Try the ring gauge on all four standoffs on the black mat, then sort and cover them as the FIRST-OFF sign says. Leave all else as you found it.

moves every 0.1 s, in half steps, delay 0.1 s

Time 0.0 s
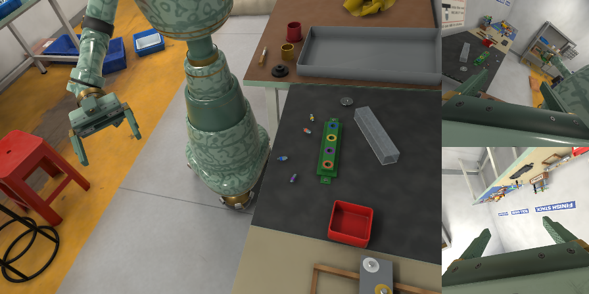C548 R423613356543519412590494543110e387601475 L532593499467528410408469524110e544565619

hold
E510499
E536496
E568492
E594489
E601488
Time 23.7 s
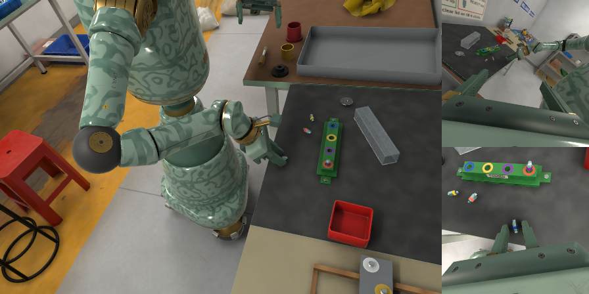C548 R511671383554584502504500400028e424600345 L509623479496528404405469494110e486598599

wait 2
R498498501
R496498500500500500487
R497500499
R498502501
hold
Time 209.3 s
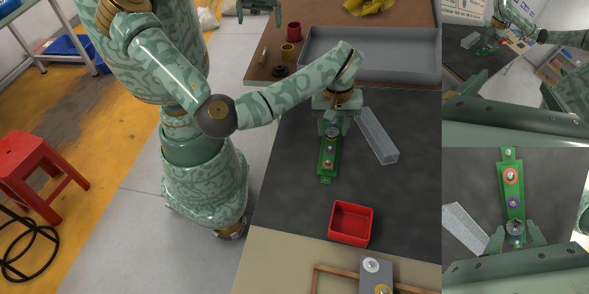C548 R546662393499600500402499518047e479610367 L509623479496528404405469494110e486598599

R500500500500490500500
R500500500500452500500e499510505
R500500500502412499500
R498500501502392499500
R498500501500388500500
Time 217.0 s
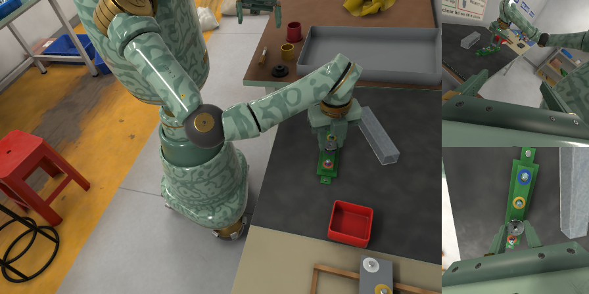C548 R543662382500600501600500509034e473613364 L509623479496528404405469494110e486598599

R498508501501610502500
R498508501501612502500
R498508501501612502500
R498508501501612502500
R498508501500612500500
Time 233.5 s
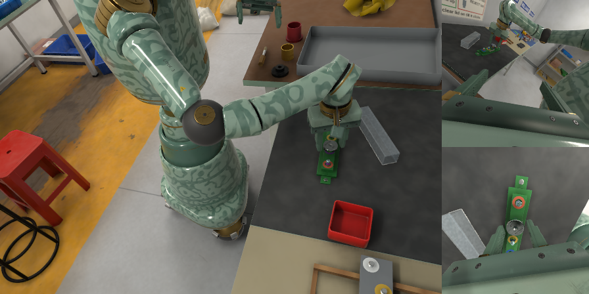C548 R543663383500600500401500485046e473606360 L509623479496528404405469494110e486598599

R500500500500388500500
R500498500500388500500
R498498501500390500500
R498500501500390500500e499512505
R500500500500390500500
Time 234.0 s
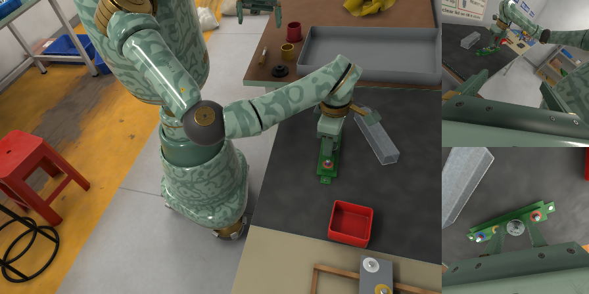C548 R543663383500600501463500407046e473607361 L509623479496528404405469494110e486598599

R500500500500390500500
R500498500500388500500
R498498501500388500500
R498500501500390500500
R500500500500390500500
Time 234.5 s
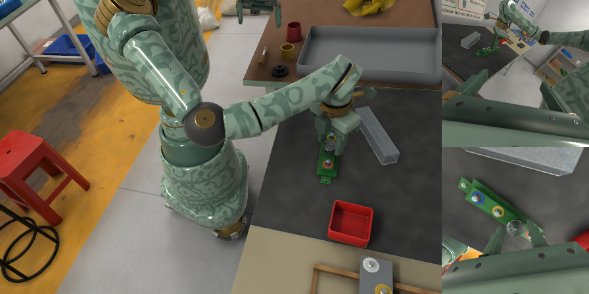C548 R543663383499600501562501421046e473609362 L509623479496528404405469494110e486598599

R499500498500390500500
R499498498500390500500e496510505
R498498501499390498500
R498500501502388499500
R500500500500390500500
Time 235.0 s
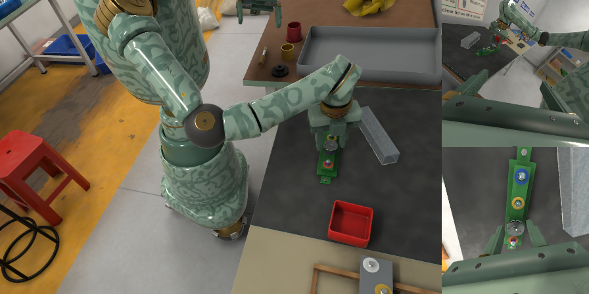C548 R542663383500600500599500513046e473611363 L509623479496528404405469494110e486598599

R500500500500394500500
R500498500500420500500
R500498500500448500500
R500500500499460498500
R500500500499464498500
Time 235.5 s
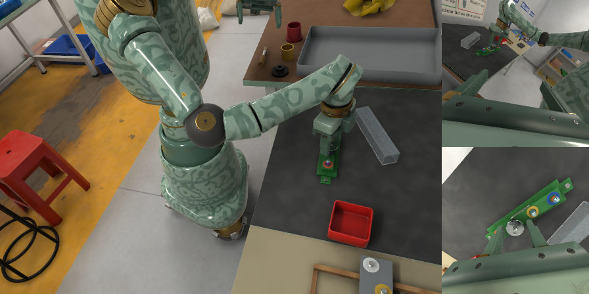C548 R543663383499600500563500577046e473612363 L509623479496528404405469494110e486598599

R497498499500466500500
R497498499500460500500e499506505
R500500500500432500500
R500500500500404500500
R500498500500392500500
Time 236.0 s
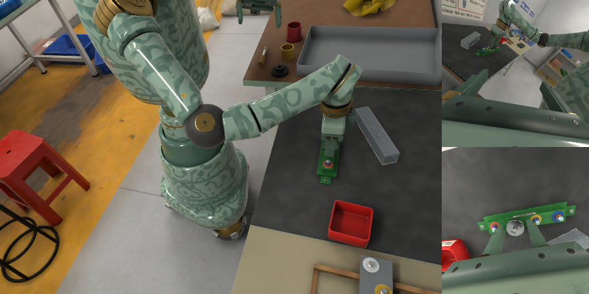C548 R543663383500600500519500598046e473613364 L509623479496528404405469494110e486598599

R498498501500390500500
R498500501502390499500
R498500501502398499478e499510505
R500500500500436500500
R500500500500486500500
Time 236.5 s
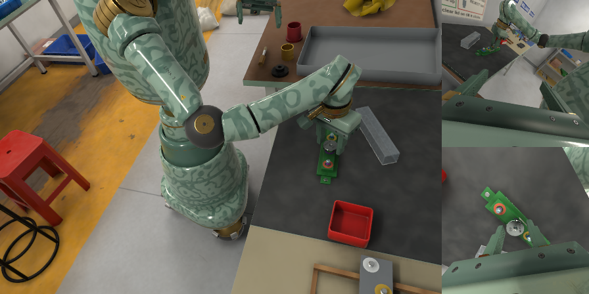C548 R542663383500600501434499575046e472614365 L509623479496528404405469494110e486598599

R500500500500544500500
R500500500500588500500
R500500500500608500500
R500500500500610500500
R500500500500610500500
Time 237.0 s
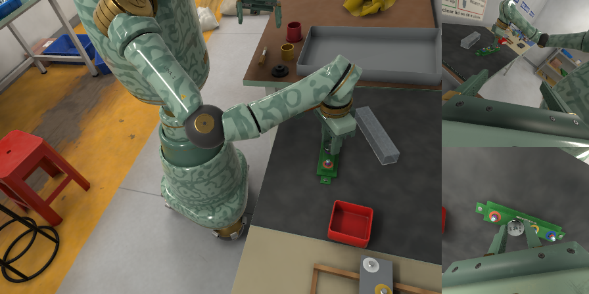C548 R543663383500600501483499599034e472613365 L509623479496528404405469494110e486598599

R498500501500610500500
R498500501500612500500
R500500500501612502500e503500501
R500500500501610502500
R498500501500610500500
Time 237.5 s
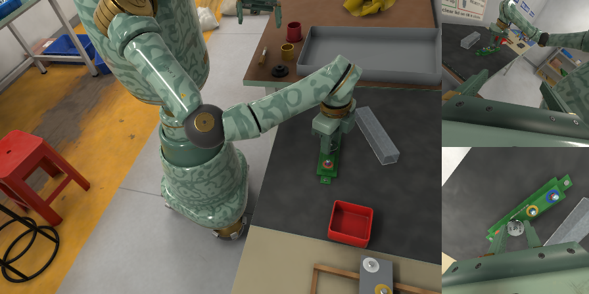C548 R543663383500600501576500564034e473612364 L509623479496528404405469494110e486598599

R498500501500610500500
R498500501500606500500
R500500500501580502500
R500500500501552502500
R500500500500540500500
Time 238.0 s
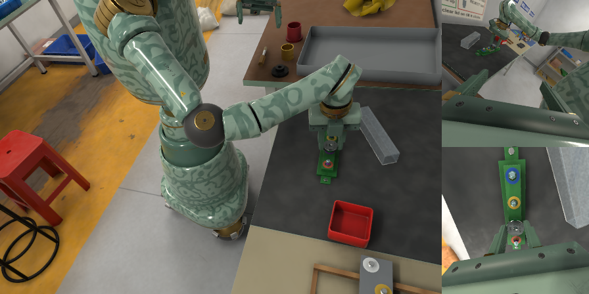C548 R543663382499600501598501482034e473611363 L509623479496528404405469494110e486598599

R498500501500536500500
R498500501500536500500
R499500503500542500500
R501500502500566500500
R500500500502594499500e498500501
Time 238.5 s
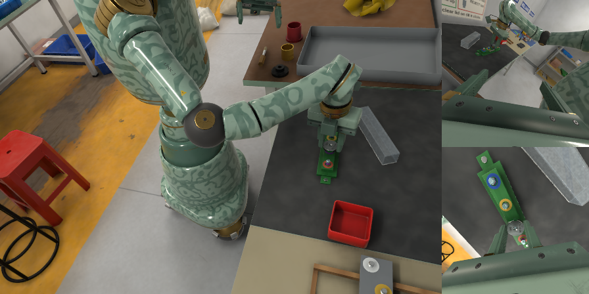C548 R543663382500600500584500445034e473610362 L509623479496528404405469494110e486598599

R500500500502608499500
R501500502500610500500
R501500502500610500500
R501500502502610499500
R500500500502610499500
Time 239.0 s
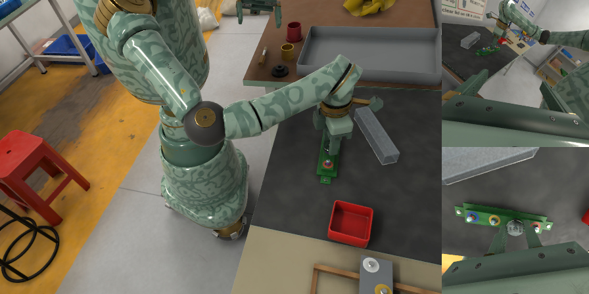C548 R542663383499600500499500400034e473609362 L509623479496528404405469494110e486598599

R500500500500612500500
R501500502500612500500
R501500502499610498500
R500500500499610498500
R500500500502610499500e499502498
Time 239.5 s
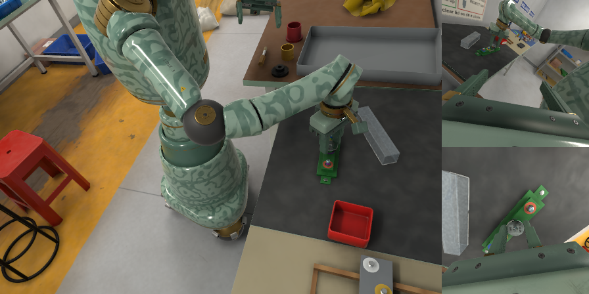C548 R542663383499600500413499450034e474607361 L509623479496528404405469494110e486598599

R500500500502612499500
R500500500500604500500
R500500500500564500500
hold
hold
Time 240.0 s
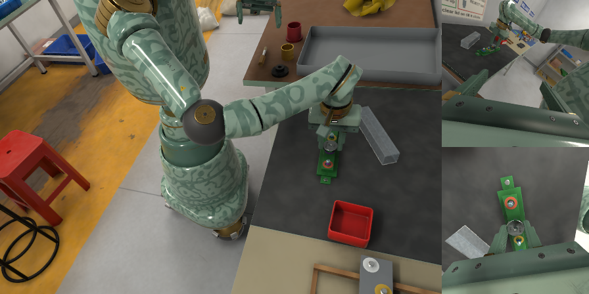C548 R542663383499600501404499529034e474606360 L509623479496528404405469494110e486598599

hold
R500500500500500500512
R500500500500492500500
R500500500499452498500
R498498501499412498500
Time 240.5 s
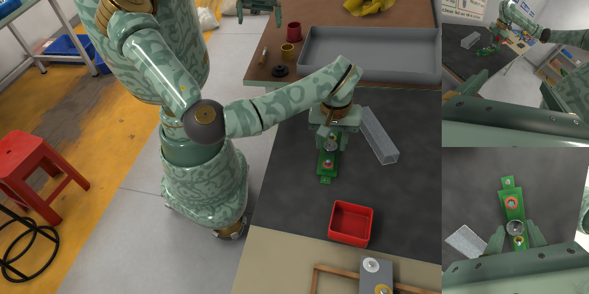C548 R543663383499600501402499522046e474606360 L509623479496528404405469494110e486598599

R498498501500392500500
R500500500500390500500
R500500500500390500500
R500498500500390500500
R500498500500388500500e499510505
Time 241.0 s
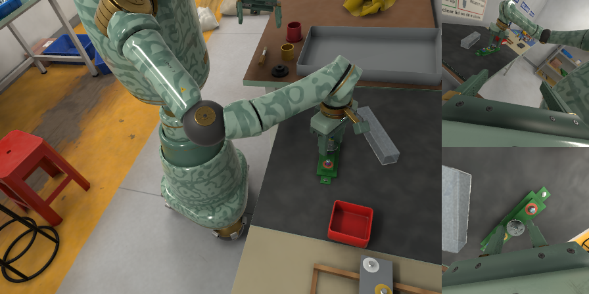C548 R543663383500600501429500430046e473607361 L509623479496528404405469494110e486598599

R500500500500388500500
R498500501500390500500
R498498501500390500500
R500498500500390500500
R500500500500388500500
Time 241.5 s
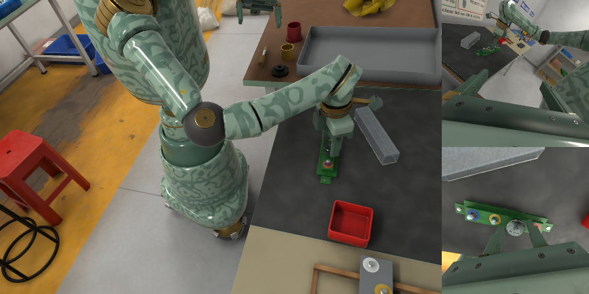C548 R543663383499600501524501403046e473609362 L509623479496528404405469494110e486598599

R500500500500390500500
R497500499500390500500e496510505
R497498499500388500500
R500498500500390500500
R501498502501390497500
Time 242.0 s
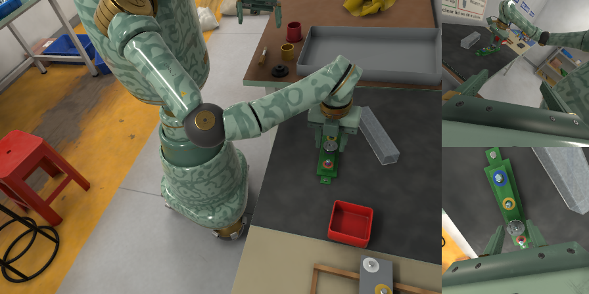C548 R542663383499600500596501472046e473611363 L509623479496528404405469494110e486598599

R500500500501390497500
R499500498500390500500
R498500501500388500500
R498498501500390500500e498510508
R500500500500390500500
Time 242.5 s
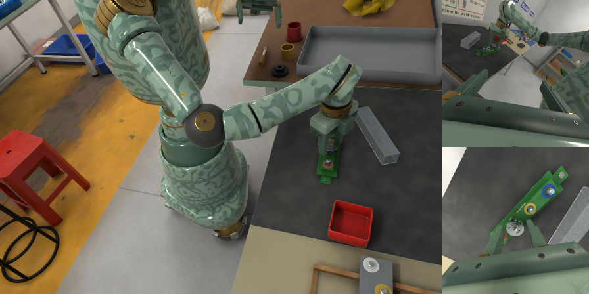C548 R543663383500600501580500561046e473612363 L509623479496528404405469494110e486598599

R500500500500390500500
R500498500499390498500
R500498500499388498500
R497500499500388500500
R498500501500388500500
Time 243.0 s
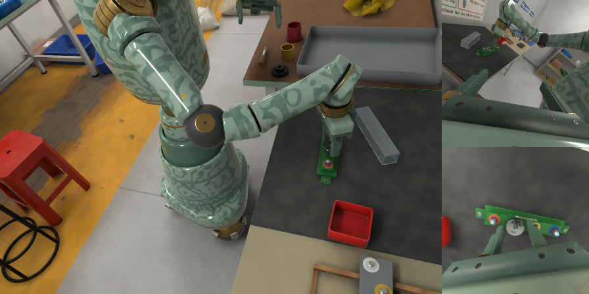C548 R543663383500600500478500598046e473613364 L509623479496528404405469494110e486598599

R500500500500398500478e499510505
R500500500500438500500
R500500500500486500500
R500498500500544500500
R500500500500588500500
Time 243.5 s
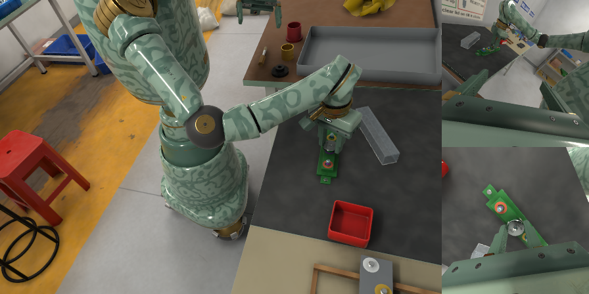C548 R543663383500600500432500573034e472615365 L509623479496528404405469494110e486598599

R500500500500608500500
R498500501500612500500
R498500501500610500500
R498500501500610500500
R498500501500610500500
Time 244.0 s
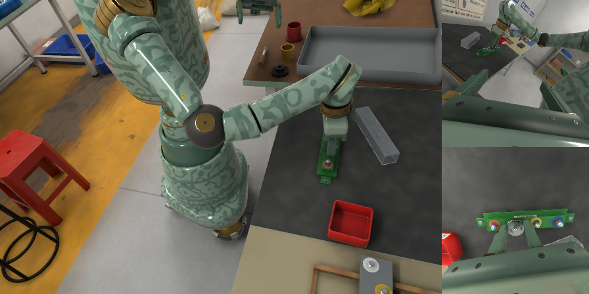C548 R543663383500600500514500599034e473613364 L509623479496528404405469494110e486598599

R498500501500610500500e500500500
R500500500500610500500
R500500500500612500500
R500500500502612499500
R500500500500610500500
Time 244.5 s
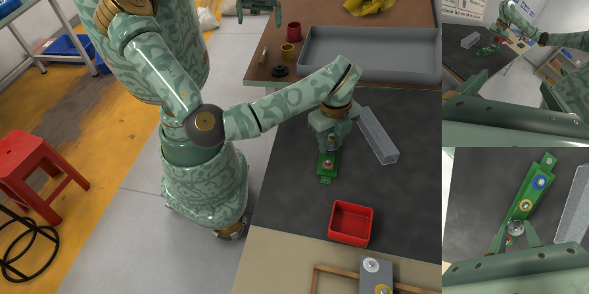C548 R543664383499600500593500538034e473612363 L509623479496528404405469494110e486598599

R500500500500610500500
R500500500500606500500
R501500502500580500500
R501500502500552500500
R500500500502540499500
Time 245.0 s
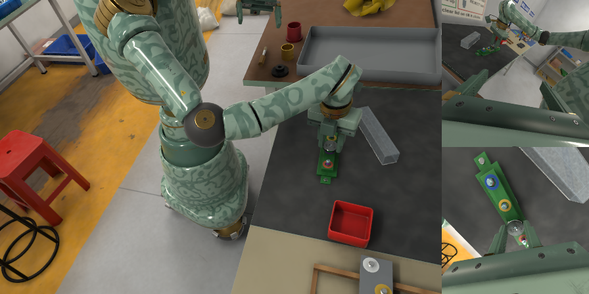C548 R542664383499600500583501444034e473610362 L509623479496528404405469494110e486598599

R500500500502538499500
R500500500500536500500e499504503
R501500502500540500500
R501500502500566500500
R501500502500594500500
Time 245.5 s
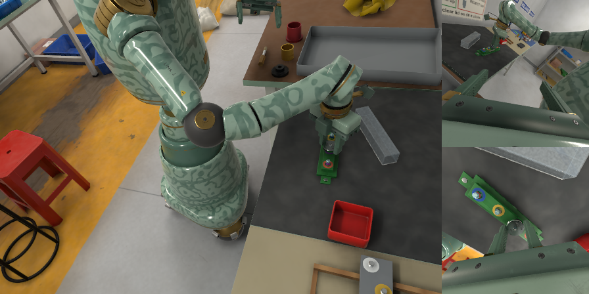C548 R542664382499600500555501416034e473610362 L509623479496528404405469494110e486598599

R500500500500608500500
R500500500500612500500
R500500500500610500500
R500500500499610498500
R500500500499610498500
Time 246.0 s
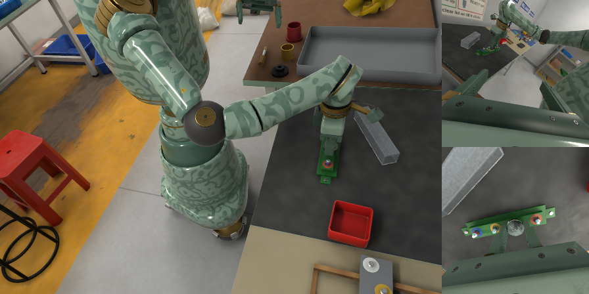C548 R542664383499600501458500409034e473608361 L509623479496528404405469494110e486598599

R500500500500612500500e498500501
R500500500500612500500
R500500500500610500500
R500500500500610500500
R500500500500604500500
